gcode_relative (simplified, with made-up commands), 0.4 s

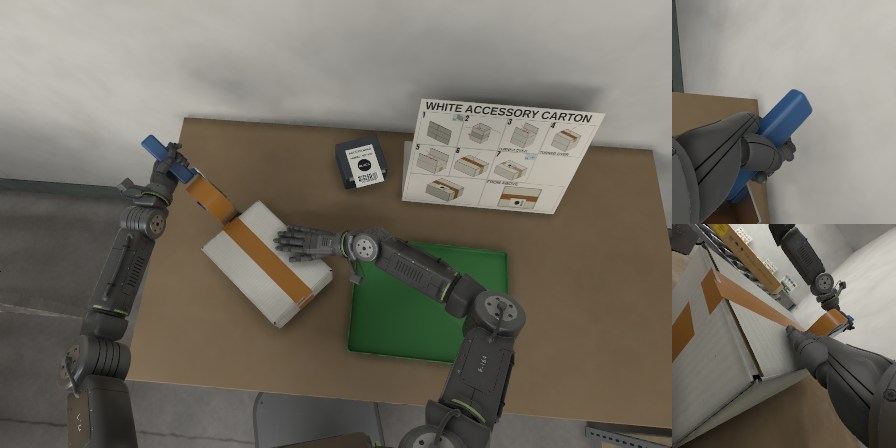R 511 -78 63, 16 31 -94, 27 90 34, 25, tips 46 87 62, 23 121 81, 4 129 86, -15 123 80, -33 104 70. L 769 169 228, 62 -75 20, -69 -41 60, 0, tips 29 -56 84, 18 -38 97, 4 -24 69, -8 -22 70, -18 -30 72. Base. Camera 237 -105 1066, 32 -5 -95, -17 -99 0

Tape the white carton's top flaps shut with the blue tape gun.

T1 G91 G1 X0.0 Y0.0 Z0.0 A0.0 B0.0 C0.0 S9.6
T2 G91 G1 X-18.9 Y-15.1 Z17.0 A4.8 B-6.1 C-0.9 S0.0
